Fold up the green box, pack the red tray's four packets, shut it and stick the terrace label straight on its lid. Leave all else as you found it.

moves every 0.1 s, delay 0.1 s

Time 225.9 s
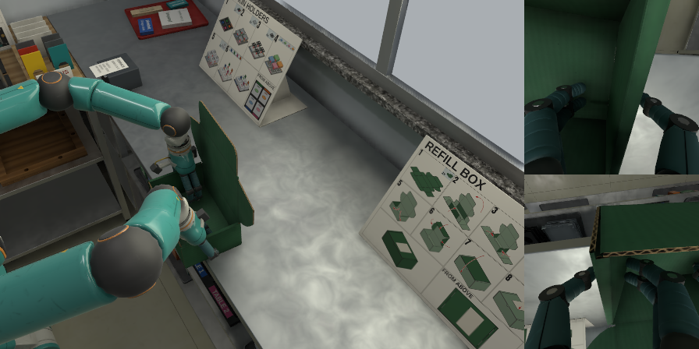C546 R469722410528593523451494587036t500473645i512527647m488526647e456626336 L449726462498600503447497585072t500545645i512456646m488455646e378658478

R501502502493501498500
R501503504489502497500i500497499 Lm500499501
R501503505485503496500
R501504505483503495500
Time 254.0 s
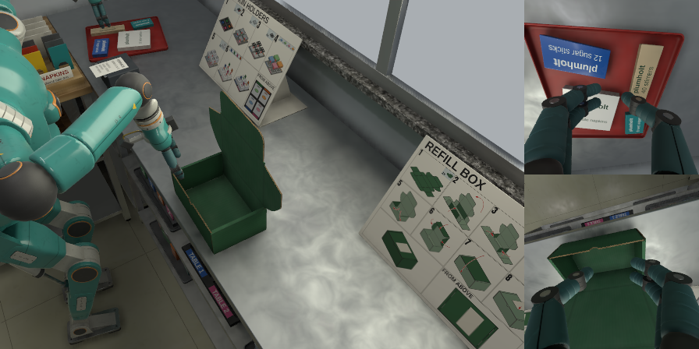C546 R449688444521597509463499593053t500465645i512535646m488534647e408628370 L350710671510599505471498596033t500525646i512475647m488475647e293630614

L492500538498504502500t500509500i500492500m500492500
L495499522
L498499509
L499499502501500500500
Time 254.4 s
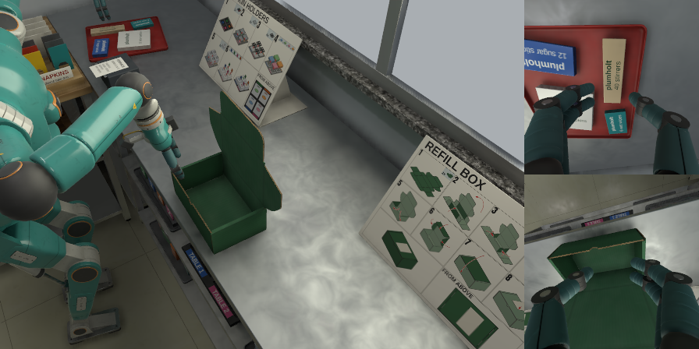C546 R449688444521597509463500593053t500465645i512535646m488534647e408628370 L347710684508600501476501597050t500534646i512467647m488467647e305637620

hold
L500501500
L499505500
L497512500
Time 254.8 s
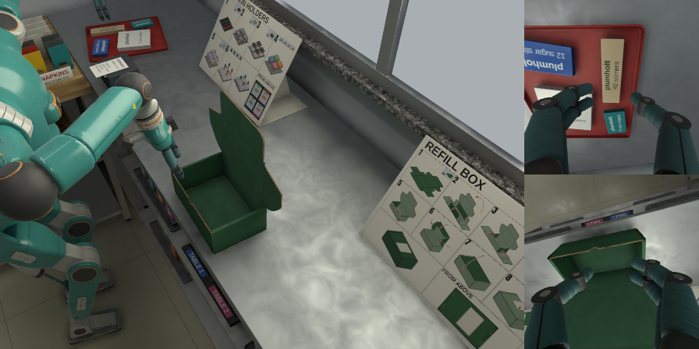C546 R449688444521597509463500593053t500465645i512535646m488534647e408628370 L347710684509600502476500597052t500535646i512466647m488466647e305637620

L496520501500499500500
L495528501500498500500
L495529501
L497525500
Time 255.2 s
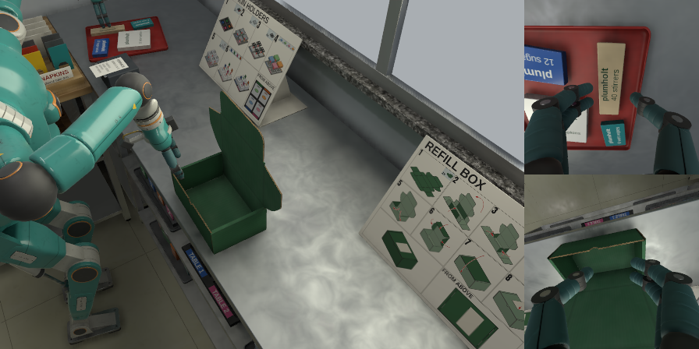C546 R449688444521597509463500593053t500465645i512535646m488534647e408628370 L345720684508600502474500597052t500535646i512466647m488466647e306638621

L499518500
L500512500
L500506500
hold
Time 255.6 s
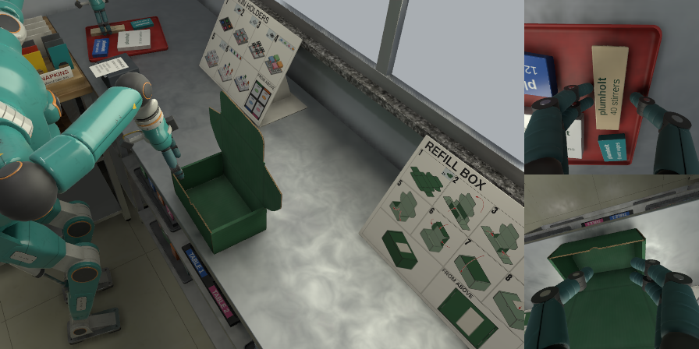C546 R449688444521597509463500593053t500465645i512535646m488534647e408628370 L345727684509600502474500597052t500535646i512466646m488466647e308641621

hold
Lt500494500i500506500m500506500
Lt500491500i500508500m500508500
Lt500496499i500503500m500504499
Lt500491498i500508499m500507498
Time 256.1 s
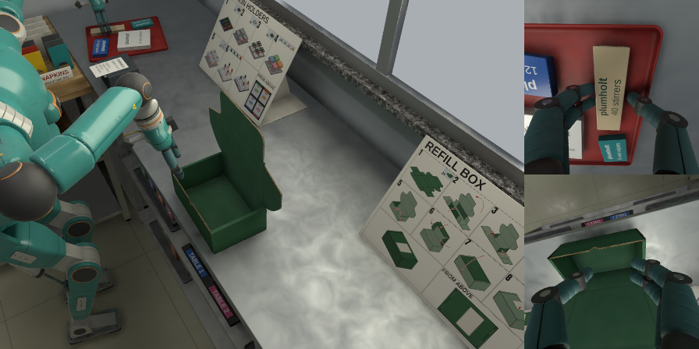C546 R449688444521597509463499593053t500465645i512535646m488534647e408628370 L345727684508600502474501597042t500529646i512470646m488471647e308641622

Lt500487496i500512498m500511497
hold
Lt500489497m500510498
Lt500489497
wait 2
L500495501
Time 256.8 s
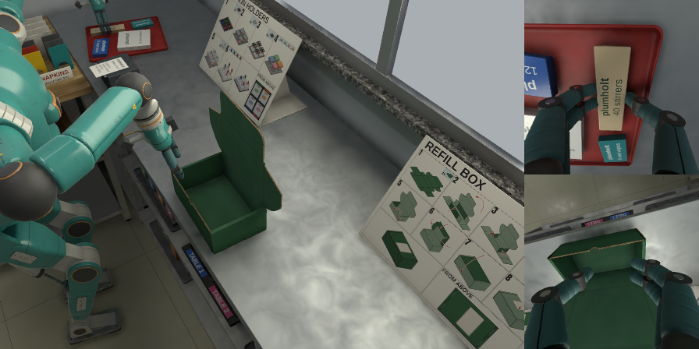C546 R449688444521597509463500593053t500465645i512535646m488534647e408628370 L345727684508600502474501597035t500526645i512473646m488474646e308641622

L501489500501499500500
L506481498501494500500
L512476494500488500500
L523480489500476500500
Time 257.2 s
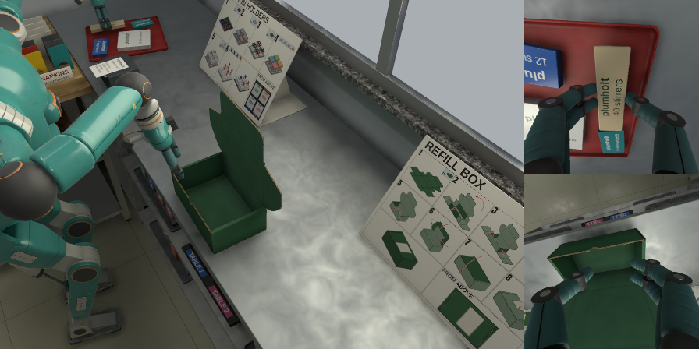C546 R449688444521597509463500593053t500465645i512535646m488534647e408628370 L346721684508600503469500595035t500526645i512474646m488474646e306639621

L534489484500465501500
L541496482501459501500
L543499481502456500500
L543500481502455499500
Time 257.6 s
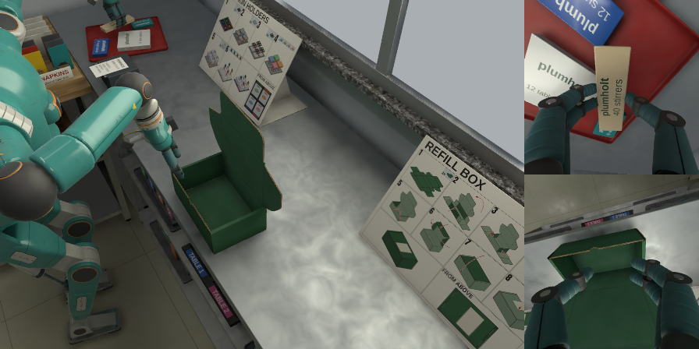C546 R449688444521597509463500593053t500465645i512535646m488534647e408628370 L361717677504600507426498568035t500526645i512474646m488474646e307638621

L542500481502455499500e523503503
L542502481503456498500
L540502482504459498500
L529508486503469498500
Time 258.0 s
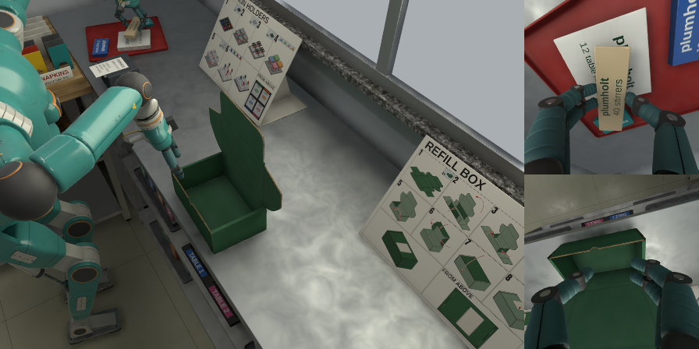C546 R449688444521597509463500593053t500465645i512535646m488534647e408628370 L379717669500599513400499509035t500526645i512474646m488474646e316640622

L518511492502480498500
L508512496501490499500
L502510499t500490497i500508498m500508498
L500505500500499500500t500496499i500503499m500503499
